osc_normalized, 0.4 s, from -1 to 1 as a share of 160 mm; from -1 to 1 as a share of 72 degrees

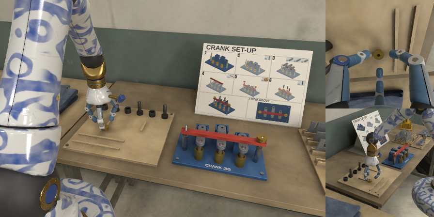R 495 107 45, 0 0 -100, -80 59 1, 50, tips 0 -33 147, 29 16 147, -29 16 147. Base. Camera -106 -269 537, 81 20 -54, 24 -97 0

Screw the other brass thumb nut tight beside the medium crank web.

[0.024, -0.002, -0.109, -0.007, -0.002, -0.007, 0.60, 0.000, 0.063, 0.001, -0.049, -0.029, 0.001, 0.053, -0.030, 0.001, 0.000, 0.000, 0.000]
